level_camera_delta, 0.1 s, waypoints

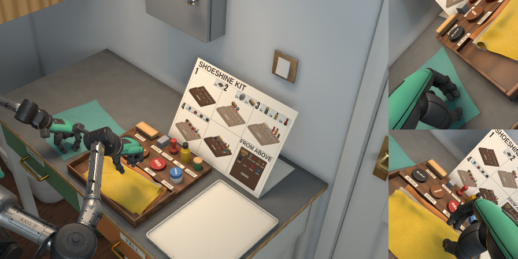R -199 1061 1081, 0 100 1, 57 0 82, 25, tips 15 27 124, 24 67 126, 6 67 125, -10 40 66, -21 39 59. L -423 1157 1261, 0 100 -1, -84 -1 -55, 18, tips 15 -31 124, 24 -63 125, 7 -63 125, -10 -40 65, -22 -40 58. Base. Camera 1172, 0 65 76, 100 -1 0

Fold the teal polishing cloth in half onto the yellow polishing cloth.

R497500505500499499507t500496500i500504500m500504500r500500500l500500500 L500496500500499501502t500502500i500499501m500498500r500500500l500501501 B500500500
